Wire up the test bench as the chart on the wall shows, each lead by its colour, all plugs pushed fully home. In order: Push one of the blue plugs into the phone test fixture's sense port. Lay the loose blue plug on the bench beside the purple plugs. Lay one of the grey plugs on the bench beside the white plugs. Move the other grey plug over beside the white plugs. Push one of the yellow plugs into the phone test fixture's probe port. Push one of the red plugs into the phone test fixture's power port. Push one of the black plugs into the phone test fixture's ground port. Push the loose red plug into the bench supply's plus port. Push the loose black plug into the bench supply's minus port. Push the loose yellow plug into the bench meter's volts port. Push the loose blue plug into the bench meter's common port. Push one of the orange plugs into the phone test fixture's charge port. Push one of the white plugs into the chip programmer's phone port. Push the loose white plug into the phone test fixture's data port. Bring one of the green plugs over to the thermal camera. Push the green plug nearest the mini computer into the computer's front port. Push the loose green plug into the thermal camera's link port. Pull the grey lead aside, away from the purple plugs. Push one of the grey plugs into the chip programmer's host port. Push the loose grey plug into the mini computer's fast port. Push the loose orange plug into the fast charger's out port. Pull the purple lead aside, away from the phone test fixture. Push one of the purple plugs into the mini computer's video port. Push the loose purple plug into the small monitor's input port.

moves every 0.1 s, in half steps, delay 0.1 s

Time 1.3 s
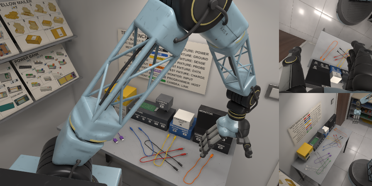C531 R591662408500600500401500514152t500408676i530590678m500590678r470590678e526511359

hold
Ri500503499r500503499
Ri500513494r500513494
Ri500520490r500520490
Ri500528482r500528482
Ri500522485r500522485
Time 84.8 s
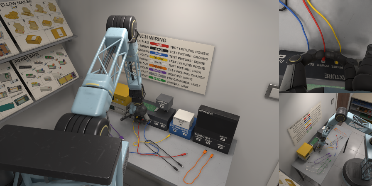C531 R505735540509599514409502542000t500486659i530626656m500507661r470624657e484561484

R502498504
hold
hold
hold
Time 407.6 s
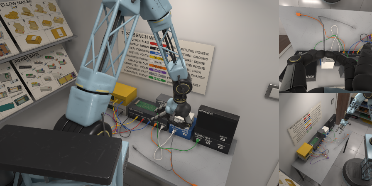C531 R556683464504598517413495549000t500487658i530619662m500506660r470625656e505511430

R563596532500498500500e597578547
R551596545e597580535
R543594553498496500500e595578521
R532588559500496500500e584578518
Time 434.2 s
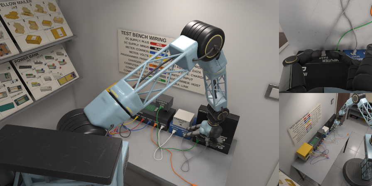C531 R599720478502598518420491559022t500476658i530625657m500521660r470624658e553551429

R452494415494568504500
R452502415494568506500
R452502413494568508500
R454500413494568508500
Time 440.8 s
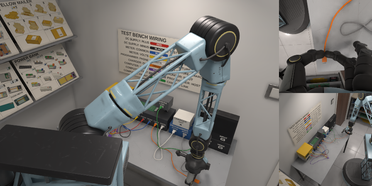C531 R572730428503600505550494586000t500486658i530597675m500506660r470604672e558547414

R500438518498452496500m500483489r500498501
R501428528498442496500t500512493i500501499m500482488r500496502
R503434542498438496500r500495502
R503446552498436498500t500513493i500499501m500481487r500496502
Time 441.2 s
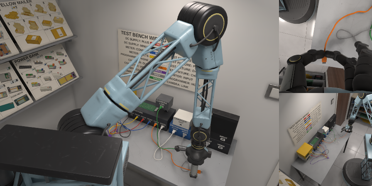C531 R572716435504600506512494599000t500486658i530599674m500506660r470599674e546535420

R504462568498436498500t500513492i500498501m500480486r500497502e445478555
R508472580498436498500i500497501m500479486r500497501
R510478588498436498500t500513492i500497501r500497501
R508482590500436498500i500498501
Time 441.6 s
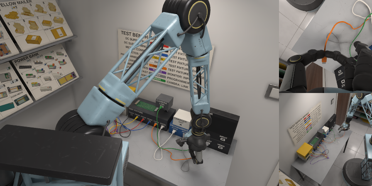C531 R573711449503600506471495596000t500487658i530596675m500506661r470596676e536532430

R508484590500438498500r500499501
R507486594502438498500t500514491
R505494604502438498500
R501506614502440498500
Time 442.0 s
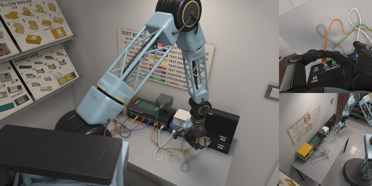C531 R575709471500600508428495569000t500487658i530595676m500506661r470595676e534534436

R491522618504448496500e497540550
R481532616504458498500
R471534597504472498500
R466532577504484500500
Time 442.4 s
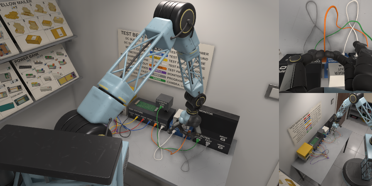C531 R570715493499600510412494547000t500487658i530595676m500506661r470595677e532543447

R459526555504492500500
R457522539504498502500
R463516527
R473512519
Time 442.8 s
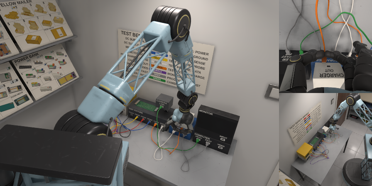C531 R562719501497599511411493546000t500487658i530595676m500506661r470595677e531547452

R484506514
hold
hold
R502500498500498502500
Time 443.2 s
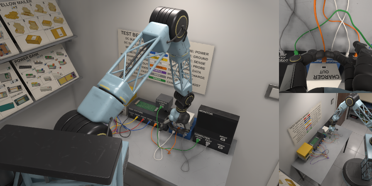C531 R561720502497599511411493546000t500487658i530595676m500506661r470595677e530547453

hold
hold
hold
hold
R504500510t500512493i500499500m500482488r500499500
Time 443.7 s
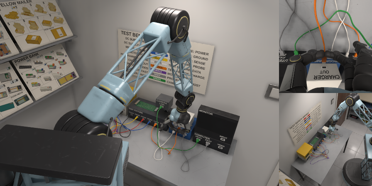C531 R561720502497599511411492545000t500487658i530595676m500506661r470595677e530548453

R508500518t500510494m500484490
R509500524t500509494m500486491
R509500524t500508495m500487492
R508502518m500488493
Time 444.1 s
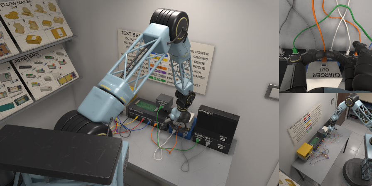C531 R563720507496599511411492545000t500486659i530594676m500506661r470594677e530549455

R506504510t500507496m500489494
R504504504
R502504504m500490494
R502502506t500506497m500491495
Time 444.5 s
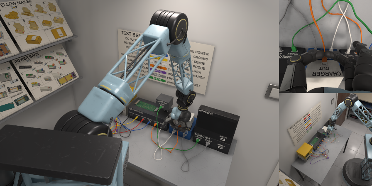C531 R563721508497599511411492545000t500486659i530594676m500506661r470594677e530551456

R502500506502500498500t500506496
R502494506506498498500m500490494
R500492506508496496500
R502492506510494496500
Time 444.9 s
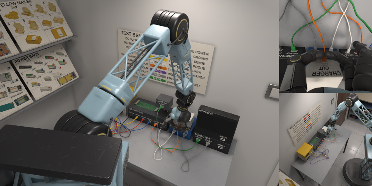C531 R563720508498599514411492544000t500486659i530594676m500506661r470594677e531550454

R502494508512492496500i500501500
R504494508
R504494508504498498500
hold
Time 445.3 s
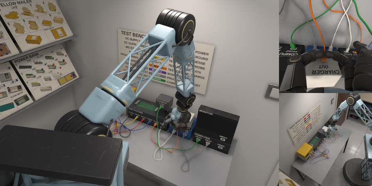C531 R563720508499598519409491541000t500486659i530595676m500506661r470594677e535549450

hold
hold
hold
hold
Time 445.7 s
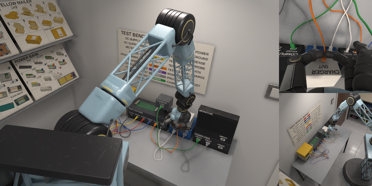C531 R563720508499598519409491541000t500486659i530595676m500506661r470594677e535549450

R502496506
R502496504
hold
R502494504
hold
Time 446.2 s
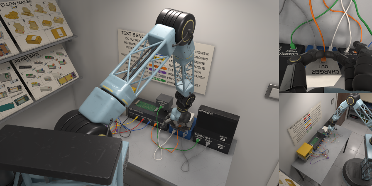C531 R563720508499598519409491541000t500486659i530595676m500506661r470594677e535549450

R504494506
hold
R504496508
hold
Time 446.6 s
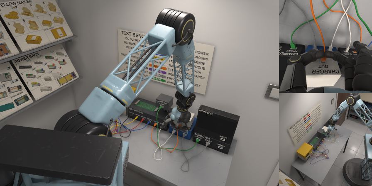C531 R563720508499598519409491541000t500486659i530595676m500506661r470594677e535549450

R504498510
hold
hold
hold
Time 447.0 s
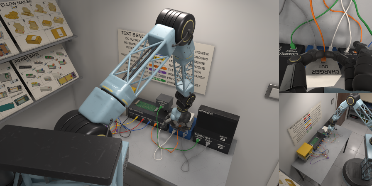C531 R563720508499598519409491541000t500486659i530595676m500506661r470594677e535549450

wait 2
R506494512
R506492514
R508492518
R508494518
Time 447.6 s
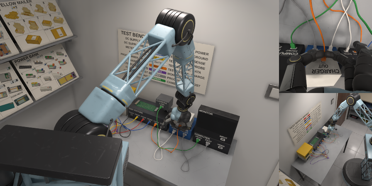C531 R563720509498598519409491541000t500486659i530595676m500506661r470594677e535549450

R510494518
R509492520
hold
R506492514
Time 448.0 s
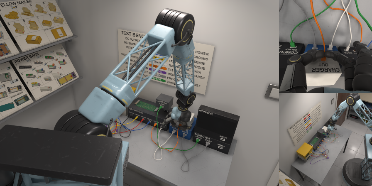C531 R564719510499598519409491541000t500486659i530595676m500506661r470594677e534549451

hold
hold
hold
R502500506
R498502500
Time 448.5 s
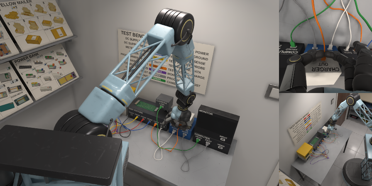C531 R564719510499598519409491541000t500485659i530595676m500506661r470594677e534549450

R498502498
hold
hold
Rm500492495
Rm500491495
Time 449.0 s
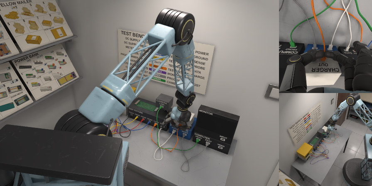C531 R564719510499598519409491541000t500486659i530595676m500506661r470594677e535549450

hold
Rt500506497m500493496r500501500
Rt500505497i500501500m500494497r500502499
Rt500506497i500502499m500493496r500502499
Rt500504497i500504498m500495497r500505498
Ri500506497r500506497
Rt500501498i500511494m500500498r500511494
Rt500495499i500519489m500509499r500516490
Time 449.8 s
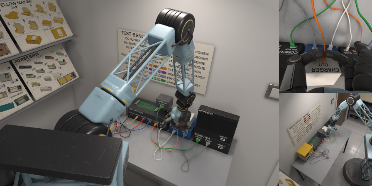C531 R564719510499598519409491540000t500485659i530600674m500506661r470600674e535549450

Rt500491501i500519487m500515500r500519487
R500500500t500490501i500515489r500518487
Rt500494499
Ri500507494r500506495
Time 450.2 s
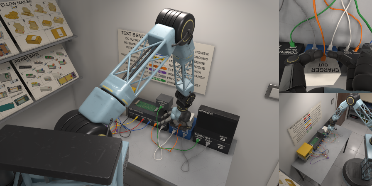C531 R564719509499598520409491540020t500477659i530618662m500520660r470623659e535549450

Ri500505496
Ri500505496
hold
hold
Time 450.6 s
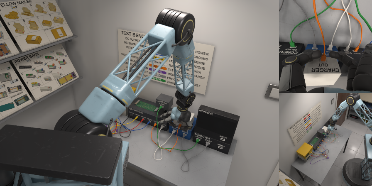C531 R564719509499598520409491540022t500476657i530623659m500521661r470624657e535549450

R498500498i500502498
hold
R498500498
R498498496
R498494496
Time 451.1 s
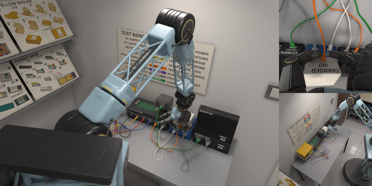C531 R563719509499598520409491540022t500476657i530623659m500521661r470624657e535549450

R500486494
R506478492e490482494
R516470488
R531460481
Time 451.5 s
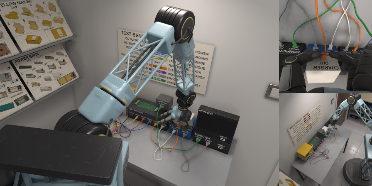C531 R565715507499598520409491540022t500476657i530623659m500521661r470624657e533545448

R543448475
R541436475
R533426481
R516420490
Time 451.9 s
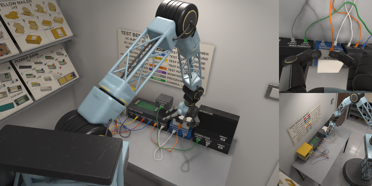C531 R573703503499598520409491540022t500476657i530623659m500521661r470624657e533537440

R500418498
R462422511498494500500
R421432520496488500500e428448504
R387458529494484502500e421458520
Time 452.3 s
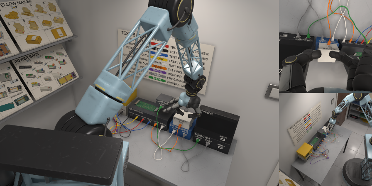C531 R563686505498598519407492535022t500476657i530623659m500521661r470624657e523526437

R371484535494482502500
R365502534494482502500
R365502534494482502500
R363500534494480500500
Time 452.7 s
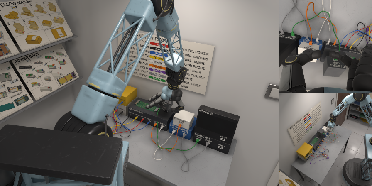C531 R536685511495599514403492524022t500476657i530623659m500521661r470624657e509522442

R363498536494480500500
R365500536494482500500e421494536
R365500534494482502500e421498534
R363500534494480502500
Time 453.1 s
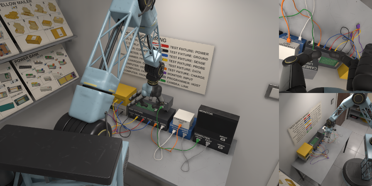C531 R508685518494599509401493511022t500476657i530623659m500521661r470624657e493520449

R365500534494480500500
R365500534494480500500
R365500534494482500500
R365500532494482500500
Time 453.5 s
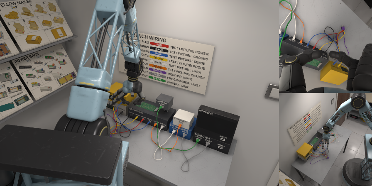C531 R480685525494600504400494497022t500476657i530623659m500521661r470624657e478521455

R365500534494482500500e419512526
R365502534496480498500
R371508533496482498500
R401530523496486500500
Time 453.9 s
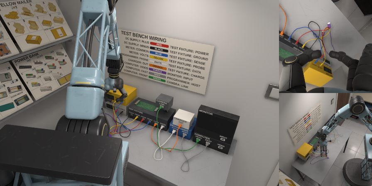C531 R453686531495600500401495484022t500476657i530623659m500521661r470624657e461524460

R440552516498492500500
R474564507
R492562502
R498560500
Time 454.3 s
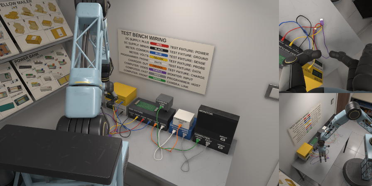C531 R448697533495600499402495482022t500476657i530623659m500521661r470624657e457532468

R502560500
R502560500
R502558500e497540530
R500558500500498500500e495540530
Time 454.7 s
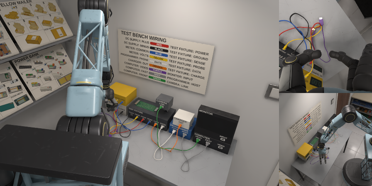C531 R448711533495600499402495482022t500476657i530623659m500521661r470624657e457541474

R500558500e499542528
R500560498e501544528
R502558498e501542526
R500548502e499536522
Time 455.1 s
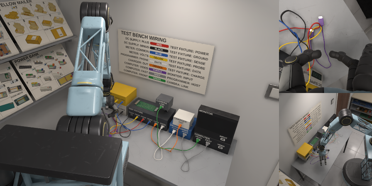C531 R448722532495600498402495482022t500476657i530623659m500521661r470624657e457550480

R500538500e500530516
R500522500e500516508
Re502504502
hold
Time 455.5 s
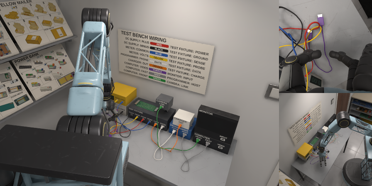C531 R448727533495600499402495482022t500476657i530623659m500521661r470624657e457554482

hold
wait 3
R500528498500494500500i500502498m500498499
R500554498500488500500t500502500i500501499m500496498r500498502
R500570500500488500500i500502498m500499500r500501500
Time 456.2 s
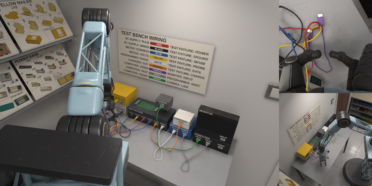C531 R448733532495600498403495478020t500476657i530622659m500520660r470624657e458558485

R500562502502490500500i500502498m500498499r500500501
R500546498i500504496m500501501r500501499
R500528500
R500518500t500501501r500501499
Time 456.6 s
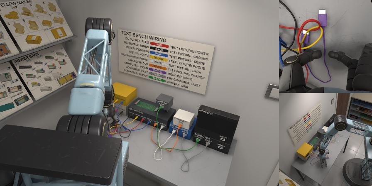C531 R448742532495600499404495473018t500478657i530622660m500519660r470624657e458566488

R500512500
hold
R498508498
Rt500499502
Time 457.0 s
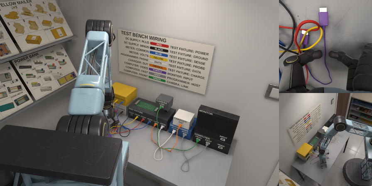C531 R448743533496600499404496474017t500479657i530622660m500519660r470625657e458567489

hold
hold
Rt500499503
Rm500501500
Rt500498503
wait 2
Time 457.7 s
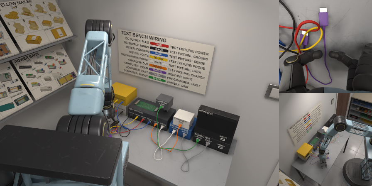C531 R448743533496600499404496474018t500479657i530622660m500520660r470625657e458567489

R498506498t500502502i500503497m500496500
R498504498t500504501m500495500
Rm500495500
R496504498t500504501m500495500
Rt500503501m500495500
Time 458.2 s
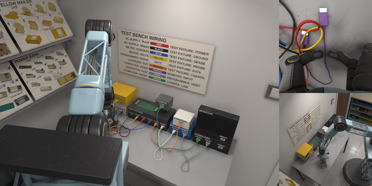C531 R448743533496600499404496473009t500482657i530621660m500515660r470625657e458567489

Rm500495500
Rt500503501m500495500
Rt500503500m500495500
Rt500504500m500495500
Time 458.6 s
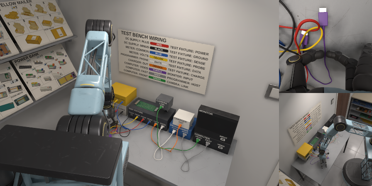C531 R448743533495600499404495473000t500485657i530621660m500509660r470625657e458567489

Rt500504500m500495500
Rm500495500
Rt500504501
R500502498t500501500m500497499
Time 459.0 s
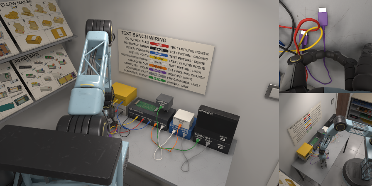C531 R448743533495600499404495473000t500488658i530621660m500507661r470625657e458567489

R500500498t500503498i500502498m500494496r500496503
R500498498t500505497i500497502m500491494r500493506
R500494500i500493505m500490494r500493506
R500490500i500493505r500492506
R500490500i500496503r500492506
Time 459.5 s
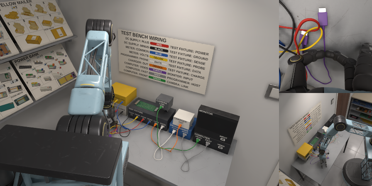C531 R448742533495600499404495473000t500487658i530610669m500506661r470617663e458566488

Ri500499501r500492506
R500498500r500492505
Ri500501499r500492505
Rr500492505
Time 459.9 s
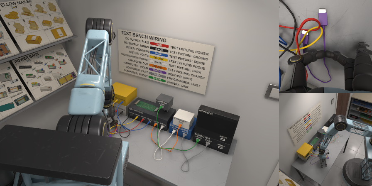C531 R448741532495600499404495473000t500487658i530608670m500506661r470607670e458565488

Rr500492505
Ri500497502r500492504
Ri500495503r500495502
hold
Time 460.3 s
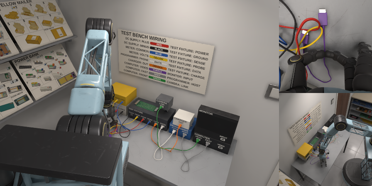C531 R448741533495600499404495473000t500487658i530607671m500506661r470600674e459565488

R498500500500498500500i500498501r500495502
R484500506500494500500i500498501
R468500511500488500500e472504501
R449500519500484500500i500498501
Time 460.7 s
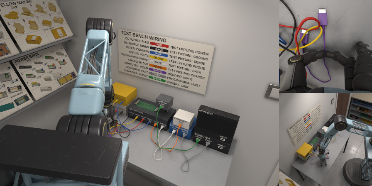C531 R446741533494600499405494471000t500487658i530603673m500506661r470596675e457565488

R437500522500480498500i500498501
R429500522500478498500
R429500518500478498500i500498501
R428500514500478498500
